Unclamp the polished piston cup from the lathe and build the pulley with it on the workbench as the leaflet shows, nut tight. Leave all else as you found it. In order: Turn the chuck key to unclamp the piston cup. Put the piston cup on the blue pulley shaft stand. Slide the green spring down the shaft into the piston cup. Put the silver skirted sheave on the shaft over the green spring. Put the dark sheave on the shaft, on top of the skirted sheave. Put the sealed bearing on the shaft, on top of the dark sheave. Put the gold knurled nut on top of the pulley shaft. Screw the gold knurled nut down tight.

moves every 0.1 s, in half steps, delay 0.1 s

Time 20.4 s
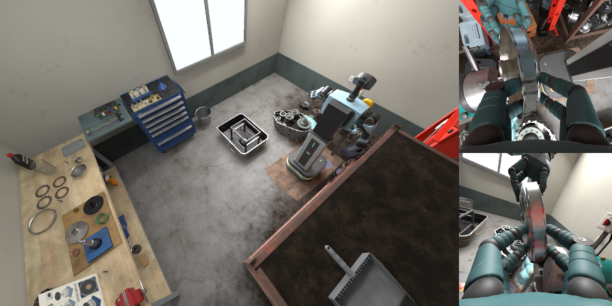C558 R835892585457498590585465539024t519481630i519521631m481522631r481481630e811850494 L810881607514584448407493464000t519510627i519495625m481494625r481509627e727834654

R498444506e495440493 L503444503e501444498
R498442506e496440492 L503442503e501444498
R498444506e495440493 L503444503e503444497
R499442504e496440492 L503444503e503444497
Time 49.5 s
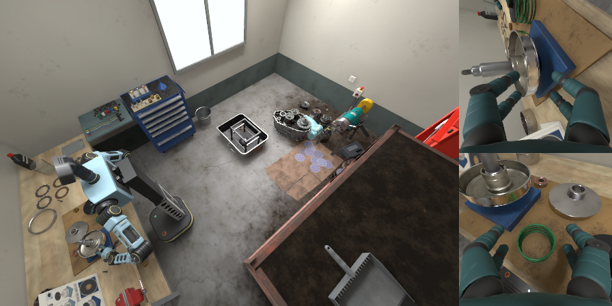C558 R219847331469557424407500537095t518444631i519555631m481555631r481445631e263796441 L255843270417548530546588487048t519532631i519468631m481468631r481532631e363773262

R498514496 L517484495
R495528491 L534470489
R493540487 L559448481e552454531
R494546485 L577430475e571454562
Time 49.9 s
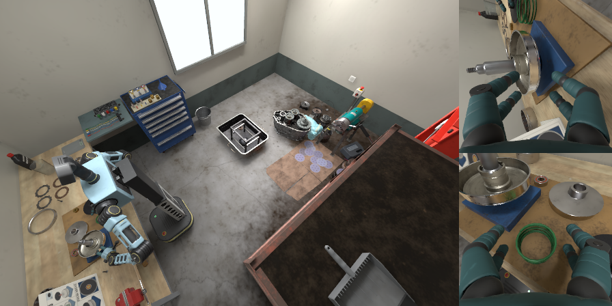C558 R218850329469557424407500537095t518444631i519555631m481555631r481445631e263798439 L260839268417548530546588487048t519532631i519468631m481468631r481532631e366769263

R496544489 L588422471e578464588
R497540495t500505500i500495500m500494500r500506500 L589426469e570484605
R498536499t500511500i500489500m500488500r500512500 L577442475e554502602
R497530500t500511500i500489500m500488500r500512500 L558458480e535514584
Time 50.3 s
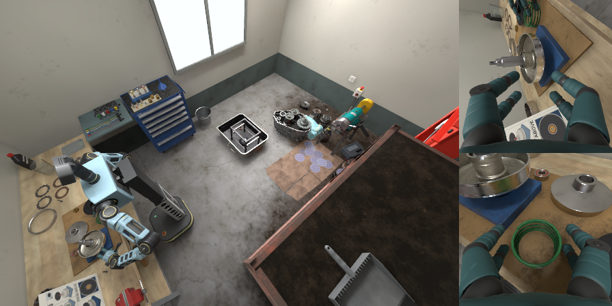C558 R218857328469557424407500537085t518449631i519551631m481550631r481450631e262801436 L272828263417548530546588487048t519532631i519468631m481468631r481532631e378765277

R497522500t500502500i500497500m500497500r500503500 L534474489e519514556
Rt500504501i500491501m500490501r500510501
Rt500511500i500481500m500480500r500520500
Rt500517499i500474498m500475498r500526498
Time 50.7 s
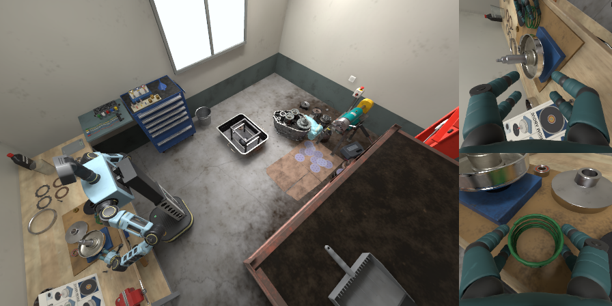C558 R217859327469557424407500537077t519453632i519546632m481546631r481454631e261801436 L277825262417548530546588486048t519532631i519468631m481468631r481532631e380767284

hold
Rm500475498
Ri500474498
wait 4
L496498502
L494498501
hold
hold
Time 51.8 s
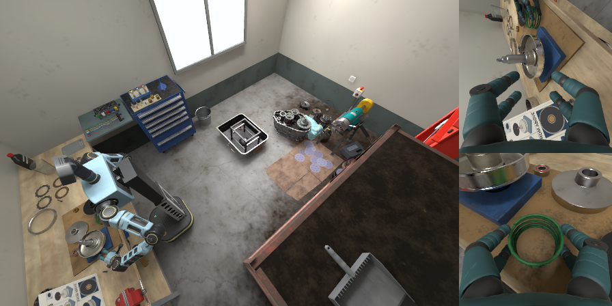C558 R217859327469557424407500537075t519455631i519546632m481546631r481455631e261801436 L277825262417548530546588487048t519532631i519468631m481468631r481532631e380767283

hold
L499500502
hold
R500500503
R499486502
R498466499
R498440490
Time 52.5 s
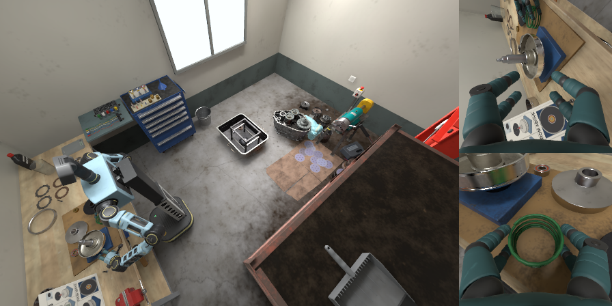C558 R218859327469557424407500537075t519455631i519546632m481546631r481455631e261801436 L276825262417548530546588487048t519532631i519468631m481468631r481532631e380767283

R496420479500498500500
R493400461500496500500
R491384444499494502500e480522471
R490372433499492502500
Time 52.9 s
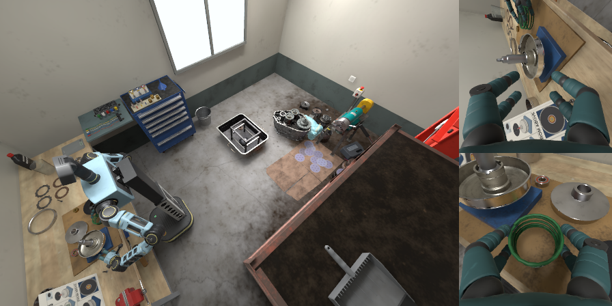C558 R217846323470558424407500536075t519455631i519546632m481546631r481455631e261802434 L276825262417548530546588487048t519532631i519468631m481468631r481532631e380767283

R488368429
R488366426500492500500
R488366426500492500500
R491364426498492499500
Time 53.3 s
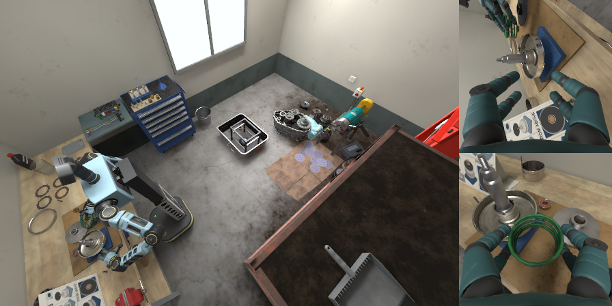C558 R215826312473558423406500533075t519455631i519546632m481546631r481455631e256809422 L276825262417548530546588487048t519532631i519468631m481468631r481532631e380767283

R495368424498492499500e451536370
R512388412497488500500
R532414403499486502500
R552448401499484502500
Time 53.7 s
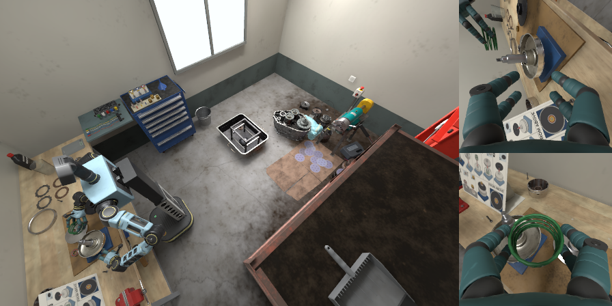C558 R215807299477558422404500528075t519455631i519546632m481546631r481455631e249814402 L276825262417548530546588487048t519532631i519468631m481468631r481532631e380767283

R561476408500484500500
R558494428498486499500
R545502451498490499500
R527502473
